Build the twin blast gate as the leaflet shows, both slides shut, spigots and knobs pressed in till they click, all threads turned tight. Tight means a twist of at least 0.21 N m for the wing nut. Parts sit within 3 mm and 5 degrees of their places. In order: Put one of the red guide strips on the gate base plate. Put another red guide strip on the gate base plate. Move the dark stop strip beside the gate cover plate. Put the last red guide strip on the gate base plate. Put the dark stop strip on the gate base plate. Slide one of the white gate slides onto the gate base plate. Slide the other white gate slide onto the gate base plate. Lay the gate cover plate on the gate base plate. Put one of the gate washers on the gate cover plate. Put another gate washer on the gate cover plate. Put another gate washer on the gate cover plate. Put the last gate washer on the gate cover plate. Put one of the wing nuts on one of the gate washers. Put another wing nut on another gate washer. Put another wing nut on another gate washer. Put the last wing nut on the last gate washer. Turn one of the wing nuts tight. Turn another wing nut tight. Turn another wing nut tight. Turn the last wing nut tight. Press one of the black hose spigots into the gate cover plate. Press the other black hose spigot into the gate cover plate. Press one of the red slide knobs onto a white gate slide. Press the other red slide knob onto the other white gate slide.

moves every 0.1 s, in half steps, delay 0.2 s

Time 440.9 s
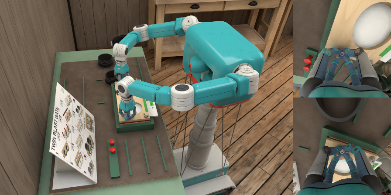C541 R469758580500600500596500472008t500490623i511500624m500511623r489500623e498714645 L481758504501600500520500598009t500512622i511500622m500490622r490500622e541689467

hold
hold
L502496502500530500500
L502496502500560500500
L502496502500572502500
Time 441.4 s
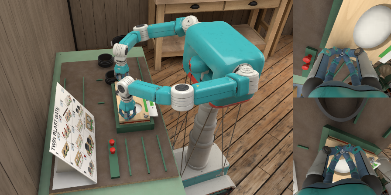C541 R469758580500600500597500477008t500490623i511500624m500511623r489500623e498714645 L481758504502600500514500599009t500512622i511500622m500490622r490500622e541689467

L502496500502570502500
L502496500502554500500
R502496500500500500500 L502496502498476500500
hold
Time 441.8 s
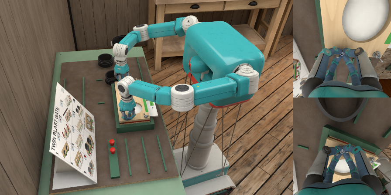C541 R469758580500600500597500477008t500490623i511500624m500511623r489500623e498714645 L481758504501600500556499583009t500512623i511500622m500490622r490500622e541690467

hold
hold
hold
Rt500507497i489500495m500490495r510500495 Lt500494497i491500495m500510495r510500495
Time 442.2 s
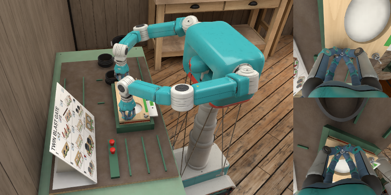C541 R469758580500600500598499478008t500490623i511500624m500511623r489500623e497714645 L481758504501600499546500589008t500511622i511500622m500490622r490500622e541690467

Rt500499500i499500500m500499500r501500500 Lt500501500i499500500m500501500r501500500
Rt500498500i501500500m500502500r498500500 Li501500500m500499500r499500500
Rt500498500i502500500m500502500r498500500 L502498500
Ri501500499 Li499500499m500501499r501500499
hold
R502496502500496500500 L502496500500494500500
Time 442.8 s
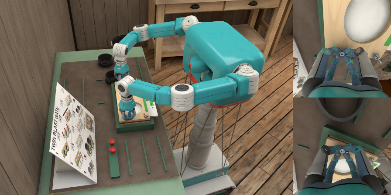C541 R469758580500600500597500478012t500487624i513500624m500513623r487500624e497714645 L481758504501600499547500588012t500513622i512500622m500488623r488500623e541690467

R502494502500484500500 L502494500500482500500t500499499m500502499r502500499
R502484500500482500500 L502484500500482500500i498500499
R502470500r500500499 L502468500500490500500t500498499r503500499
R502468502 L502466502t500498500m500503499
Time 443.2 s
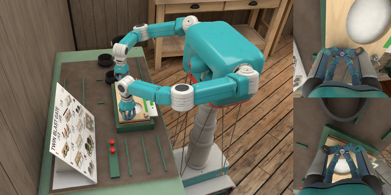C541 R469757580501600500599499485013t500487624i514500624m500513623r486500624e497714645 L481758504501600499540500592012t500513622i513500622m500488623r488500623e541690467

R502480502 Lm500501500r499500500
R502492502500500500500 L502494500t500501501i501500501m500498501r497500501
Li502500501m500497501
R502498500 Lt500502501m500497501
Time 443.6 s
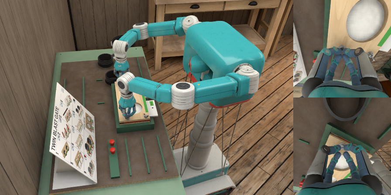C541 R469753580500600500599500487013t500487624i514500624m500513623r487500623e497711645 L481753504501600500538500593008t500511622i511500622m500490622r490500622e541687467

R498496510500504500500t500492500i507500500m500508500r492500501 L502486500i502500501
R490490526500510500500t500483500i516500500m500517500r484500501 L504466498r499500500
R479486546500516500500t500476500i523500500m500524500r477500501 L510448488500494500500
R473486566500522500500t500474500i528500500m500528500r473500500 L520438468500484500500
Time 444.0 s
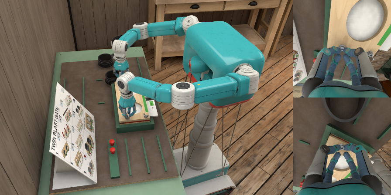C541 R468752581500600500599499485019t500483624i516500623m500516623r483500623e497711646 L481752504502600500538500593012t500513623i513500623m500487623r487500623e541687467

R467490578500528502500t500473500i529500500m500529500r471500500 L533442446500476500500
R461492589500534502500t500474499i528500499m500528499r472500499 L543450425500468502500
R461494593500534500500i520500499m500520499r480500499 L549462415500462502500
R459496597500534500500 L553472409500458500500
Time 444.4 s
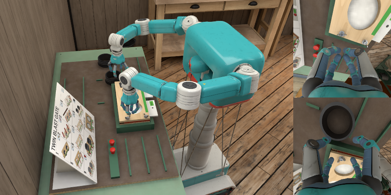C541 R461750596500600499595500467082t500452624i547500624m500547624r453500624e499709655 L486740495501600500525500597013t500513623i513500623m500487623r487500623e545679459

R459498595500534500500 L553480409500458500500
R459500595500536500500 L553484407500458500500
R459500593500536500500 L553486407500460500500
R461500595500534500500 L553490407500460500500e571486445
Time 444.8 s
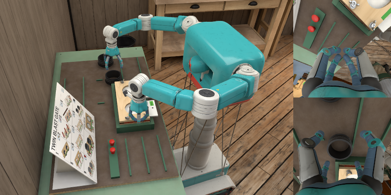C541 R452750616500600499583499444110t500438623i562500623m500562623r438500623e504706665 L497735475500600500494500600013t500513623i513500623m500487623r487500623e558674441

R461502593500534502500 L553492407500458500500e571488451
R463504589500532502500 L553494407500458500500e571490457
R467508580502530500500 L553496409500458500500e571490463
R471510568502526500500 L549498413500462500500
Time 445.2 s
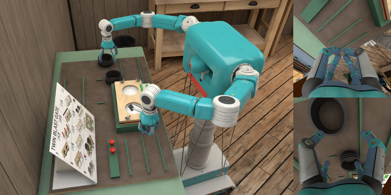C541 R443751636500600498566499424111t500438623i562500623m500562623r438500623e507703670 L509733455499600500464500593013t500513623i513500623m500487623r487500623e573672429

R475512556500520502500 L545500421500464500500
R483514542500514502500 L541500431500468500500
R490516528502510500500 L535500443498474500500
R496516512 L527502454498480500500
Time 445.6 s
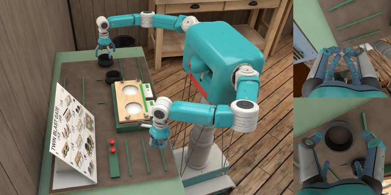C541 R436754650499600498551499414111t500438623i562500623m500562623r438500623e506703670 L519734438499600500439500580013t500513623i513500623m500487623r487500623e588670422

R498512502 L519504466500484500500
R502504500500500502500 L514506476500490500500
R502498500 L508504488
L504500496500498500500
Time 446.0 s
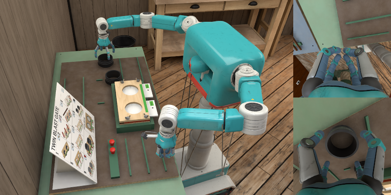C541 R435757652499600499549500413111t500438623i562500623m500562623r438500623e506704669 L524735428499600499429500570013t500513623i513500623m500487623r487500623e595671420

hold
hold
hold
R502506498
R500516498
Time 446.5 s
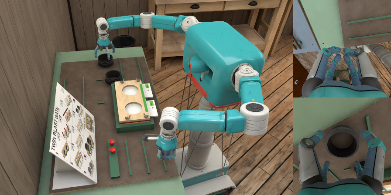C541 R435757652499600499549500413111t500438623i562500623m500562623r438500623e506704669 L525736427499600499428500569013t500513623i513500623m500487623r487500623e596671420

R500522498498500498500
R500524500
R502522500500500500500
R502518500
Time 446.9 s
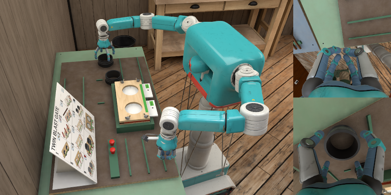C541 R435760652499600499549499413111t500438623i562500623m500562623r438500623e506706668 L525735427499600499428500569013t500513623i513500623m500487623r487500623e596671420

R502512500
R502508500
R502504502
hold
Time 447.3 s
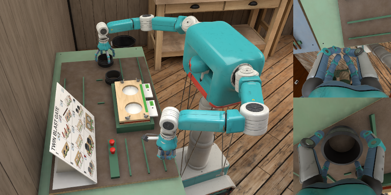C541 R435765652499600499549499413111t500438623i562500623m500562623r438500623e506708668 L525735427499600499428500569013t500513623i513500623m500487623r487500623e596671420

hold
hold
Rt500509500i495500500m500494500r505500500
hold
Rt500507500i495500500r505500500
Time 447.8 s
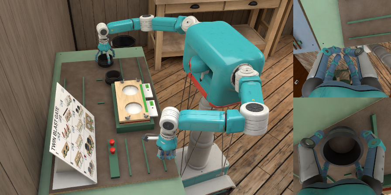C541 R435766652499600499549499413110t500438623i562500623m500562623r438500623e506708668 L525735427499600499428500569013t500513623i513500623m500487623r487500623e596671420

Rt500497500i495500500m500494500r505500500
Rt500495500i495500500m500494500r505500500
Ri495500500m500499500r505500500
Rt500499500i498500500m500498500r501500500
Rt500519500i474500498m500474498r526500498
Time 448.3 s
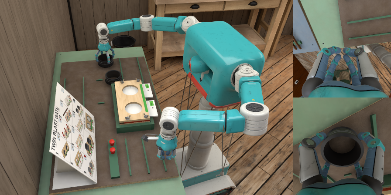C541 R435766652499600499549499413100t500442623i555500623m500555623r445500623e506708668 L525735427499600499428500569013t500513623i513500623m500487623r487500623e596671420

Rt500537495i451500487m500450487r549500487
Rt500546488i438500473m500439473r562500473
hold
hold
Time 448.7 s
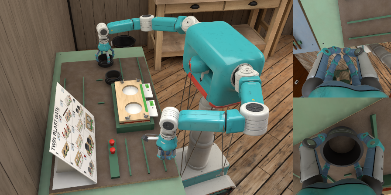C541 R435766652499600499549499413092t500446623i553500623m500552623r447500623e506708668 L525735427499600499428500569013t500513623i513500623m500487623r487500623e596671420

hold
Rt500543488
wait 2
R502478500
R502460496
R508440484500496500500
R517432464500490500500
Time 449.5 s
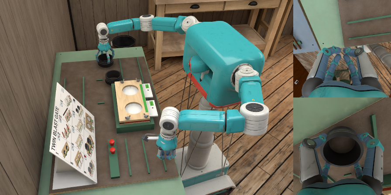C541 R435765652499600499549499413092t500447623i553500623m500552623r448500623e506708668 L525735427499600499428500569013t500513623i513500623m500487623r487500623e596671420

R527432440500486500500
R533440418500482500500
R539452407500478500500
R541464403500476500500
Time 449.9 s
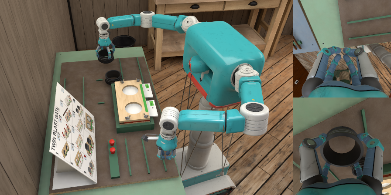C541 R438752644499600499554499416092t500447623i552500623m500552623r448500623e506703670 L525735427499600499428500569013t500513623i513500623m500487623r487500623e596671420

R542472401500476500500e486510476
R544476397498476500500
R544480395498476500500
R544482397500476500500e475492458
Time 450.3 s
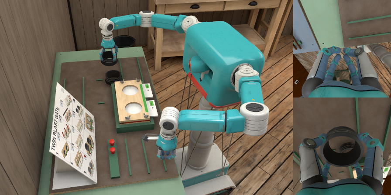C541 R447744624499600499567500426092t500447623i552500623m500552623r447500623e504702667 L525735427499600499428500569013t500513623i513500623m500487623r487500623e596671420

R544484397500474500500e473488452
R544486395500474500500e473484448
R544490397500476500500e473482442
R544490397500476500500 L502496500
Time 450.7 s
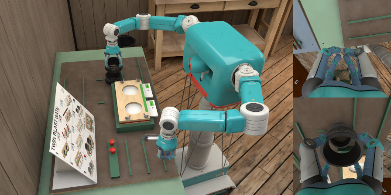C541 R456741601499600499580500440092t500447623i552500623m500552623r447500623e499702658 L525735427499600499428500569013t500513623i513500623m500487623r487500623e596671420

R546492395498476500500i440501473r561501473
R546494395498476500500i440501473r561501473
R544496397500474500500i440501473r561501473e483484422
R544496395500474500500i440501473r561501472e487480418
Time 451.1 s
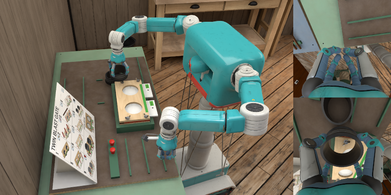C541 R465740579500600499589500455092t500447623i552500623m500552623r447500623e494700644 L525735427499600499428500569013t500513623i513500623m500487623r487500623e596671420

R546496395500476500500i440502473r561502472e493490412
R546500397498476500500i440502473r561502472
R544502401498476500500i440502473r561502473
R541502405500478500500i440502473r561502473
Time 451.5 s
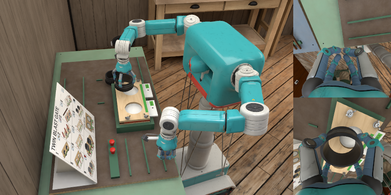C541 R475740556500600499596500473092t500447623i552500623m500552623r447500623e491697625 L525735427499600499428500569013t500513623i513500623m500487623r487500623e596671420

R537504417500480500500i440502473r561502472
R533506428500482500500i440502473r561502472
R525508444500486502500i440502473r561502472
R519510458498490502500i440502473r561502472
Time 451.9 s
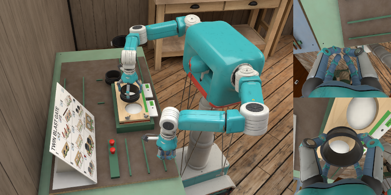C541 R483741535501600499599499489092t500447623i552500623m500552623r447500623e493697606 L525735427499600499428500569013t500513623i513500623m500487623r487500623e596671420

R514512474498494500500i440502473r561502472
R508512490i440502473r561502472
Ri440502473r561502472
Ri440502473r561502472
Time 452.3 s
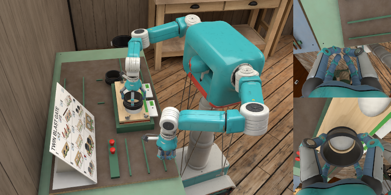C541 R487744526500600499600500497092t500447623i552500623m500552623r447500623e496698597 L525735427499600499428500569013t500513623i513500623m500487623r487500623e596671420

R500496500i440502473r561502472
Ri440502473r561502472
R502496500i440502473r561502472
Ri440502473r561502472
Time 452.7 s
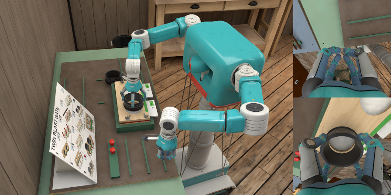C541 R487745525500600499600499497092t500447623i552500623m500552623r447500623e496698597 L525735427499600499428500569013t500513623i513500623m500487623r487500623e596671420

R502500500i440503473r561503472
R502502500i440503473r561503472
R504504500502500500500i440503473r561503472
R504504500i440503473r561503472
R502506500i440503473r561503472
R502508502i440503473r561503472
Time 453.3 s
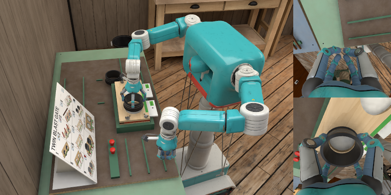C541 R488746525501600499600499497092t500447623i552500623m500552623r447500623e497699597 L525735427499600499428500569013t500513623i513500623m500487623r487500623e596671420

R502508502i440503473r561503472
R502508500i440503473r561503472
R502508500i440503473r561503472
R502508500i440503473r561503472
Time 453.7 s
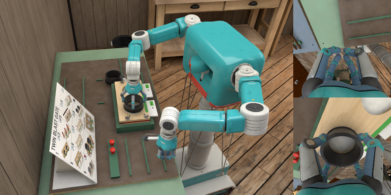C541 R488749525500600500600500497092t500447623i552500623m500552623r447500623e497700597 L525735427499600499428500569013t500513623i513500623m500487623r487500623e596671420

R502506502i440503473r561503472
R502506500i440503473r561503472
R502508500i440503473r561503472
R502508500i440503473r561503472
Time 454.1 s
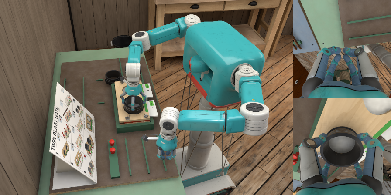C541 R488751525501600500600499497092t500447623i552500623m500552623r447500623e497701596 L525735427499600499428500569013t500513623i513500623m500487623r487500623e596671420

R502512500i440503473r561503472
R502516500i440503473r561503472
R502520500i440503474r561503473
R502522500
R502526500
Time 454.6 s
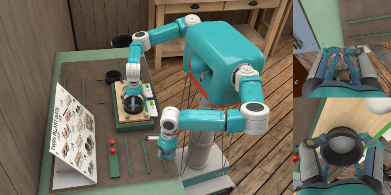C541 R488751525500600499600500497092t500447623i552500623m500552623r448500623e497701596 L525735427499600499428500569013t500513623i513500623m500487623r487500623e596671420

R502528500
R500498498500500500500
R500498500
hold
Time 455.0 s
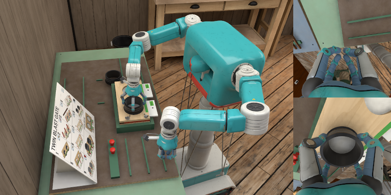C541 R488752525500600499600500497092t500447623i552500623m500552623r447500623e497702597 L525735428499600499428500569013t500513623i513500623m500487623r487500623e596671420

hold
hold
hold
R504496500
R504492500
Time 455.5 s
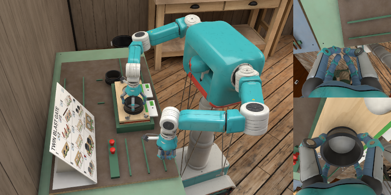C541 R488752525501600499600499497091t500447623i552500623m500552623r447500623e497701597 L525735427499600499428500569013t500513623i513500623m500487623r487500623e596671420

hold
hold
hold
Rt500523498i465500494m500465494r535500494
Rt500501500i500500501m500500501r500500501
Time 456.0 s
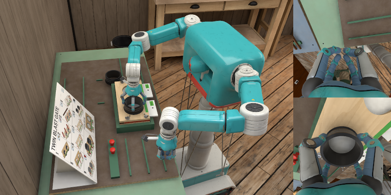C541 R488751525501600499600499497092t500447623i552500623m500552623r447500623e497701597 L525735427499600499428500569013t500513623i513500623m500487623r487500623e596671420

Rt500499500i501500500m500501500r499500500
Rt500498500i502500500m500502500r498500500
Rt500497500i503500500m500503500r497500500
Rt500493500i507500500m500507500r493500500
R502496500502500500500t500492500i509500500m500508500r492500500
Rt500495500i505500500r495500500
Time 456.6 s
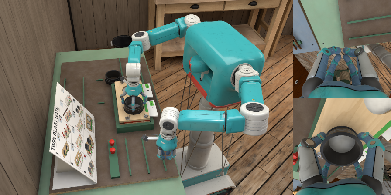C541 R488751525500600499600499497099t500443623i556500623m500555623r444500623e497701597 L525735427499600499428500569013t500513623i513500623m500487623r487500623e596671420

Rt500499500
Rt500502500m500501500
hold
hold
hold
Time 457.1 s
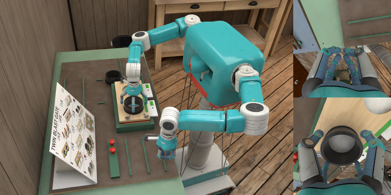C541 R488751525501600500600499497111t500438623i563500623m500562623r437500624e497701596 L525735427499600499428500569013t500513623i513500623m500487623r487500623e596671420

R498480508
R494462518500504500500
R483460540500510500500
R473474566500516502500
R465482585500522500500
